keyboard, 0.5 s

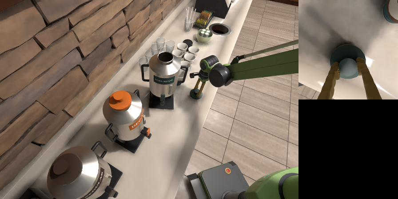R 322 837 618, 0 100 0, -20 0 98, 36. Camera 875, -1 83 55, 100 1 0

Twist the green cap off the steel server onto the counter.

> d2 r16 z24
